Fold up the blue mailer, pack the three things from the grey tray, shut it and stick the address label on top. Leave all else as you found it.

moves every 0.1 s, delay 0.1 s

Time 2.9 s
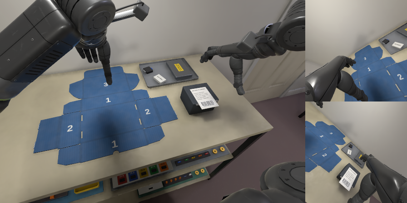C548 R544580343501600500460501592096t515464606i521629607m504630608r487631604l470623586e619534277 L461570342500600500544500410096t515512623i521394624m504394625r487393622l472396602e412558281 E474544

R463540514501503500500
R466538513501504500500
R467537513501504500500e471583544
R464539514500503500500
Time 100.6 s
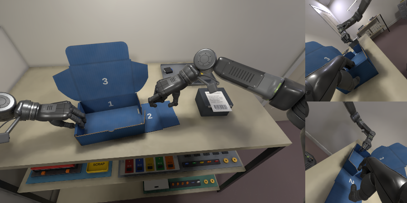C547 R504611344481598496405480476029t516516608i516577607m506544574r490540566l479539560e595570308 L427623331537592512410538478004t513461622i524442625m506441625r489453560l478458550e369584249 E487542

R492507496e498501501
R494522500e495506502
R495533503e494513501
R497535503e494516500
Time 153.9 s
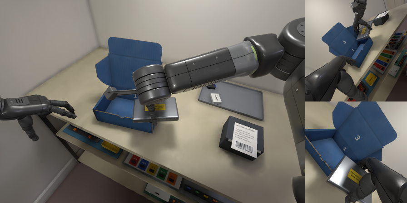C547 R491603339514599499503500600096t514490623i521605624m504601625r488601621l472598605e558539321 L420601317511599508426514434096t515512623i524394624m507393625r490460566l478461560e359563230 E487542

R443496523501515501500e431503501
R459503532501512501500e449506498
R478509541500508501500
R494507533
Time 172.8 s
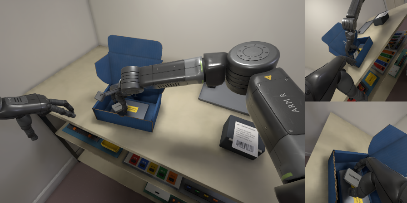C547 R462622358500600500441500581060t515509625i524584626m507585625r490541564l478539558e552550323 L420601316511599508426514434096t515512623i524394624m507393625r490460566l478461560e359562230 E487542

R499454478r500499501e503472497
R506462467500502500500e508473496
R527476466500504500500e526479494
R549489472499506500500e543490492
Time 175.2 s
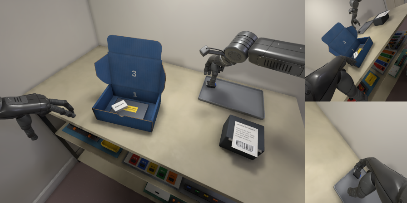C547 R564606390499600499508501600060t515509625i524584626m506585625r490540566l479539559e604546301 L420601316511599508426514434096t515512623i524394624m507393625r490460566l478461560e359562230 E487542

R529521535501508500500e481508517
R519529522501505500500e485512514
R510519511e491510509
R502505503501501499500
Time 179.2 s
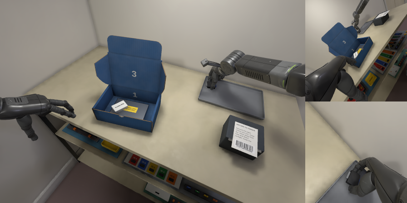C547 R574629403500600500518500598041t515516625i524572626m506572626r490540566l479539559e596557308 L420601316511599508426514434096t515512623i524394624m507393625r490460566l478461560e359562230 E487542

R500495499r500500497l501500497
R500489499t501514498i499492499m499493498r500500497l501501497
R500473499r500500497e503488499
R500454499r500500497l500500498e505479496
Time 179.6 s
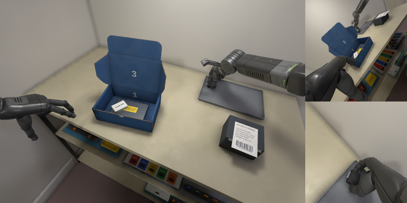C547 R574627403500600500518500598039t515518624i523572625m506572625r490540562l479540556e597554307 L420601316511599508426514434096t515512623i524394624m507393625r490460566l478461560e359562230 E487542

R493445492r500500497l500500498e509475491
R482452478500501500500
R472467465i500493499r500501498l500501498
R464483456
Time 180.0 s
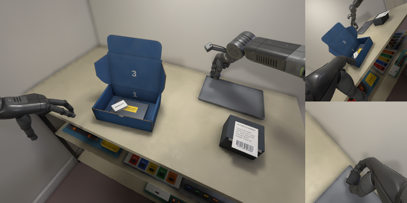C547 R570608398500600501518499598039t515517624i523572625m506572625r490540559l479540553e602546302 L420601316511599508426514434096t515512623i524394624m507393625r490460566l478461560e359562230 E487542

R460495452
R459499451499501501500r499501499l500501499e507495493
R459500450e503494496
R459499450499501500500e499494500
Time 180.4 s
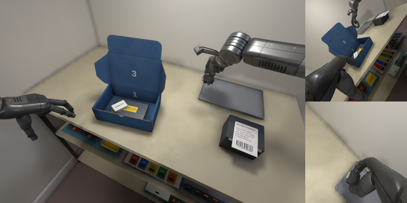C547 R554605379500600501519499598039t515517624i524572626m506572625r490541557l478541552e606543299 L420601316511599508426514434096t515512623i524394624m507393625r490460566l478461560e359562230 E487542

R459500450r500501499e495495504
R459499450500501500500e490495507
R459499450e486494511
R459499451e480494515
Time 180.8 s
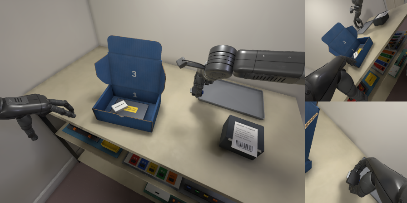C547 R538605359500600501521499598039t515517624i524572626m506572625r490542556l478541551e603541301 L420601316511599508426514434096t515512623i524394624m507393625r490460566l478461560e359562230 E487542

R458499451499501500500e475492519
R459500451e468493522
R456499458499501500500e459492526
R449499469e447492528
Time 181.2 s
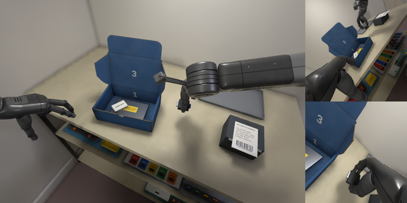C547 R521605340500600501522499598039t515517624i524572626m506572625r490542556l478541551e590539310 L420601316511599508426514434096t515512623i524394624m507393625r490460566l478461560e359562230 E487542

R443500486499501500500e439494528
R441500504e439498523
R441499516500501500500e439499517
R441497521e442501512
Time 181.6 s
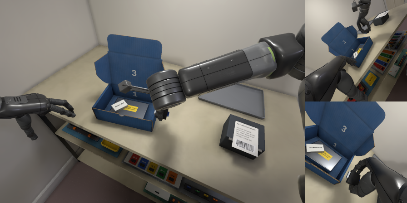C547 R499605336501600500523500597039t515517624i524572626m506572625r490542556l478541551e566536319 L420601316511599508426514434096t515512623i524394624m507393625r490460566l478461560e359562230 E487542

R453502527500501501500e454507508
R470508539e472510505
R487509539
R498504523
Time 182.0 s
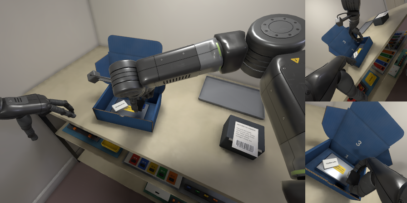C547 R482607349501600499525500597039t515517624i524572626m506572625r490542556l478541551e552540322 L420601316511599508426514434096t515512623i524394624m507393625r490460566l478461560e360562230 E487542

R502500507
hold
hold
hold
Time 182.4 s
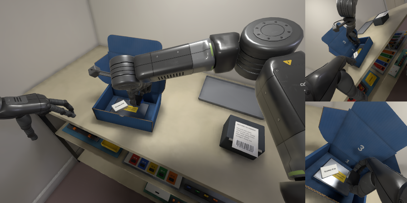C547 R481608353500600500524500597039t515517624i524572626m506572625r490542556l478541551e552540322 L420601316511599508426514434096t515512623i524394624m507393625r490460566l478461560e359562230 E487542

hold
R502499500
R503499500t500514498m501494499r500501499
hold
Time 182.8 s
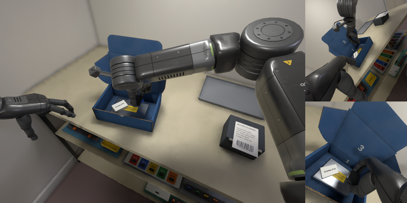C547 R481608353500600500524500597039t515517624i524572626m506572625r490542556l478541551e552540322 L420601316511599508426514434096t515512623i524394624m507393625r490460566l478461560e359562230 E487542

hold
R501499499
hold
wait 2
R501512500
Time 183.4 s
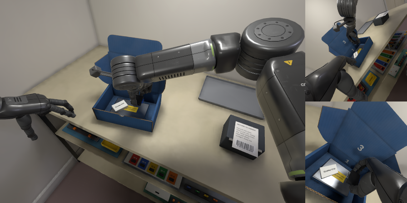C547 R481608353500600500524500597039t514518624i524572626m507572626r490543556l478541551e552540322 L420601316511599508426514434096t515512623i524394624m507393625r490460566l478461560e359562230 E487542

R502526502
R503534503
R502531503
R501523501t502514498m499493498e495511501
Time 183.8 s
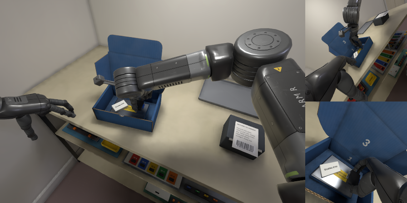C547 R482618354500600500524500597039t514518624i524572626m507572626r490543556l478541551e552545323 L420601316511599508426514434096t515512623i524394624m507393625r490460566l478461560e359562230 E487542

R501514499
hold
R502502499
hold
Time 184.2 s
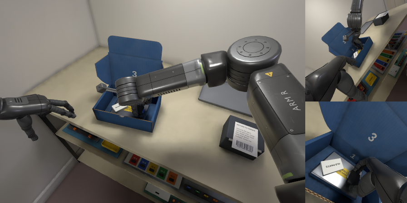C547 R482624354500600500524500597039t515518624i524572626m506572626r490543556l478541551e550549323 L420601316511599508426514434096t515512623i524394624m507393625r490460566l478461560e359562230 E487542

hold
hold
hold
R501498499
hold
R501498499
R501498499
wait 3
Rt502511499i499494499m500495499
Rt501504500i500498500m500498500
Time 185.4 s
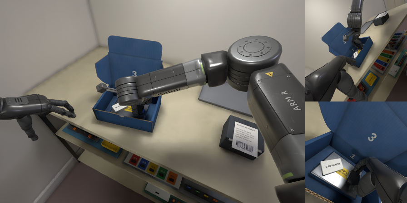C547 R482624354500600500524500597039t515518624i524572626m506572626r490543556l478541551e550549323 L420601316511599508426514434096t515512623i524394624m507393625r490460566l478461560e359562230 E487542

Rt500499500i500501500m500501500
Rt499499500i500501500m500502500
Rt499498500i500502500m500502500
Rt500498500i500503500m500502500
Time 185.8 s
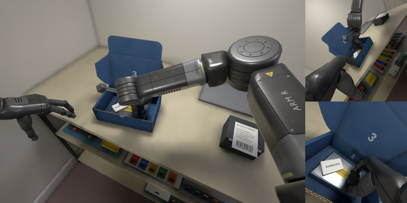C547 R482624354500600500524500597043t515516625i524574626m507574626r490543556l478541551e550549323 L420601316511599508426514434096t515512623i524394624m507393625r490460566l478461560e359562230 E487542

Rt500495500i500507500m500507500r500499501l500499501
Rt500495500i500508500m500508500r500499502l500499504
Rt500497499m500507499r500498506l500499503
Rr500499504l501499506
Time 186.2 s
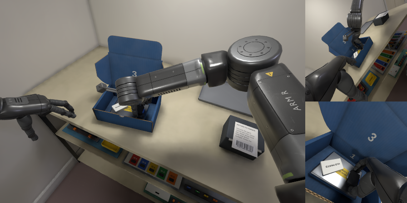C547 R482624354500600500524500597055t515511625i524581626m507581626r490542557l478540553e550549323 L420601316511599508426514434096t515512623i524394624m507393625r490460566l478461560e359562230 E487542

R501496499
R501482499r500500502l501499504
R501466497
R498456487r500500502
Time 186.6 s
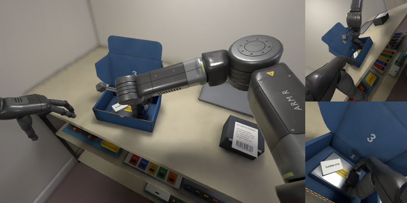C547 R482620354500600500524500597057t515511624i524582626m507583625r490541562l479539559e552546323 L420601316511599508426514434096t515512623i524394624m507393625r490460566l478461560e359562230 E487542

R498457475500497500500r500500502e503472495
R506466470502487500500r500500502e517475494
R517478472503477501500r500500502
R526490478503471501500r500500502
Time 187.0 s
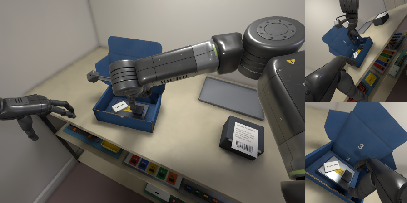C547 R483605345500600502513498599057t515511624i524582626m507583625r490541564l479539559e560537321 L420601316511599508426514434096t515512623i524394624m507393625r490460566l478461560e360562230 E487542

R529494484503470502500
R529496487504470501500
R529497487504469501500e559505478
R528496486504469501500e559504472
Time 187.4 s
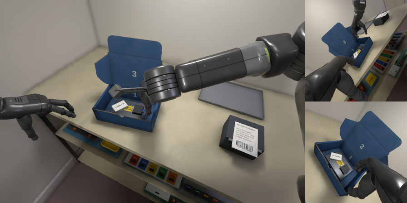C547 R493602339497600507472492596057t515511624i524582626m507583625r490541566l479539559e582538314 L420601316511599508426514434096t515512623i524394624m507393625r490460566l478461560e359562230 E487542

R529496487503469502500e557508467
R529496487503470502500e553508463
R528497488503471501500
R517498492503481501500
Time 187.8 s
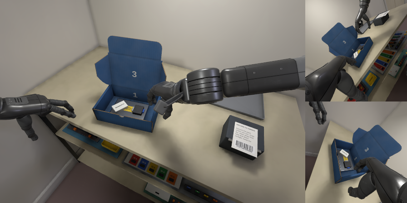C547 R504601334491599509435487575057t515511624i524582626m507583625r490541566l479539559e604540300 L420601316511599508426514434096t515512623i524394624m507393625r490460566l478461560e359562230 E487542

R507498497
hold
hold
R500499500
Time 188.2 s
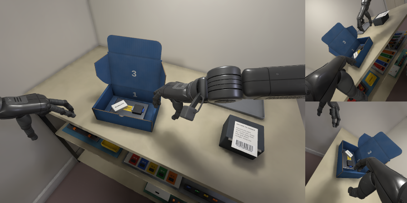C547 R507601332489599510426485566057t515511624i524582626m507583625r490541566l479539559e607541297 L420601316511599508426514434096t515512623i524394624m507393625r490460566l478461560e359562230 E487542

hold
hold
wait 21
B500501499
B501507491
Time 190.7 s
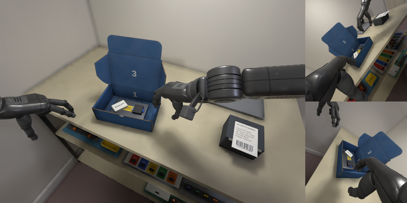C547 R507601332489599510427486566057t515511624i524582626m507583625r490541566l479539559e607541297 L420601316511599508426514434096t515512623i524394624m507393625r490460566l478461560e359562230 E487542

B503517476
B505529460
B508539448
B510546438
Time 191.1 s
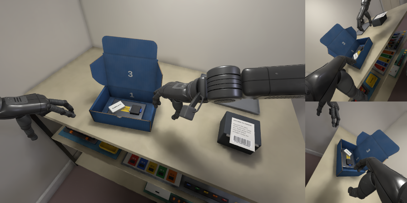C547 R506601332489599510427485566057t515511624i524582626m507583625r490541566l479539559e604541295 L419600316511599508426514434096t515512623i524394624m507393625r490460566l478461560e355562233 E487542

B511551431
B510551430
B510550431
B510546436
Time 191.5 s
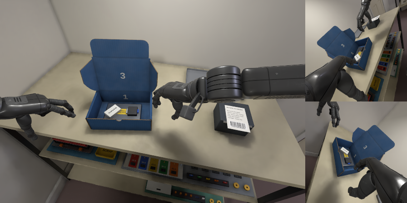C547 R507600333490599510427486566057t515511624i524582626m507583625r490541566l479539559e606541294 L420601316511599508426514434096t515512623i524394624m507393625r490460566l478461560e357562234 E487542

B509540445
B506531457
B504521472
B502509488
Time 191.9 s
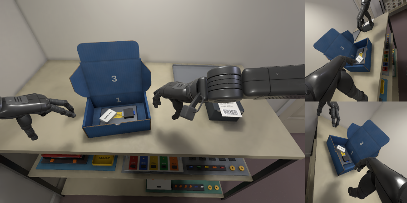C547 R508601332490599510427486566057t515511624i524582626m507583625r490541566l479539559e608541296 L420601316511599508426514434096t515512623i524394624m507393625r490460566l478461560e360562231 E487542

hold
hold
hold
hold
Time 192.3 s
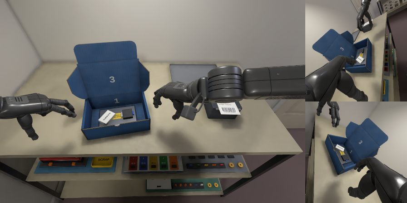C547 R507601332489599510427485566057t515511624i524582626m507583625r490541566l479539559e606541297 L420601316511599508426514434096t515512623i524394624m507393625r490460566l478461560e358562230 E487542

hold
hold
hold
hold
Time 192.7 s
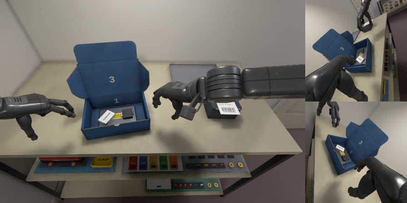C547 R507600332490599510427486566057t515511624i524582626m507583625r490541566l479539559e607541297 L420601316511599508426514434096t515512623i524394624m507393625r490460566l478461560e359562230 E487542

hold
hold
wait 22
R509497502494500503500t500502500i500499499m500499500 L494496499496497496500t500494501i500504501m500503500
R517494506489501507500t500506500i500496499m500495500 L488494499492494492500t500487501i500510501m500508500
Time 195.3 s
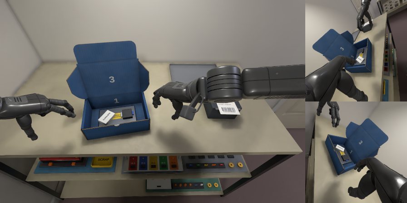C547 R507601332489599509427486566057t515511624i524582626m507583625r490541566l479539559e608541296 L420601316511599508426514434096t515512623i524394624m507393625r490460566l478461560e359562230 E487542

R522492508486502509500i500495500 L485492499489492490500t500484501i500514501m500513500
R521492511485502510500m500495500 L486492501488491489500t499486500i500512500m500513500
R514491527482501511500t501510500i499495500m499496500r500500499e504509498 L484491516485488486500t499486500i500511500m500513500
R504489546479501513500t500501500i500499500m500499500r500499500e489511516 L482490534483486484500t500488500i500511500m500512500
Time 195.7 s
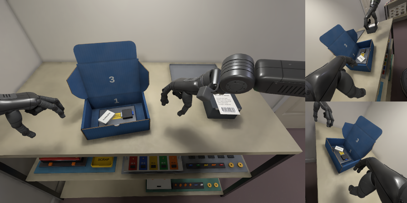C547 R515598336477597490430491570046t515516624i524577626m507578625r490541566l479539559e613544291 L414598316526597495437513424070t515494624i524410625m507408625r490460566l478461560e359562231 E487542

R492489561479502514500e473511533 L483489553482486483500t500493500i500512500m500512500
R485490565480502513500i500501500r500500501e462512541 L487490563483487483500t500496500i500505500m500505500
R484490562482502512500e457512540 L490489563484488485500t500498500i500504500m500505500
R486491557484502511500e453513538 L491491558485489487500t500497500i500502500m500502500r500500499
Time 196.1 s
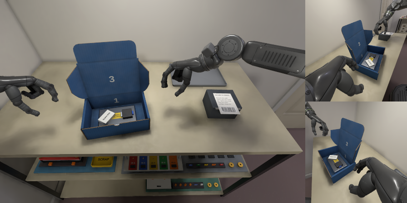C547 R511593358460585464432499573044t515517624i524577625m507577625r490540566l479539559e600549305 L409593337550584480454506411049t515485624i524421626m507420625r490460566l478461560e366564252 E487542

R482490551486502510500e448514535 L497490554487490488500t501483497i499510498m500509498r500500498l501500498
R475492544488502508500e443519532 L506494551489491490500t500497500i500503500m500502500r500500499l501500500
R475494534491501506500e447519524 L510494541492492492500t500504501i500498500r500500501
R486498517495501503500e469512512 L507497521r500500501l500500501
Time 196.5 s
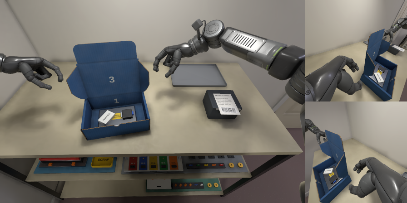C547 R503590376450572451433504574045t515517624i524576625m507577625r490540566l479539559e583554315 L409590356565571473465496406032t515474623i523428625m507426624r490460565l479461559e378563270 E487542

hold
R501497498
hold
hold
